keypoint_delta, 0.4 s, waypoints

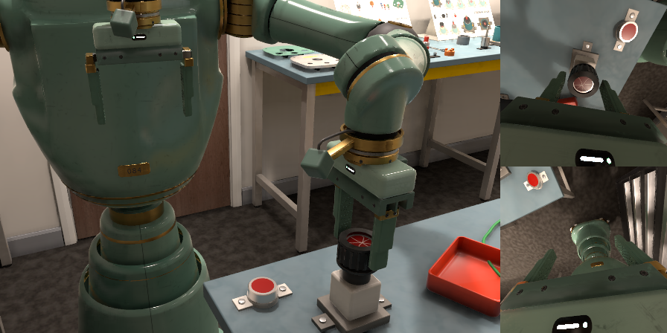R -150 214 658, 0 100 0, -96 0 -28, 110. L 135 339 508, 0 100 0, -41 0 91, 64. Camera 453, 0 42 91, 100 0 0

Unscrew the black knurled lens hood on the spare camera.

R500500500 L499500500573500499431500501
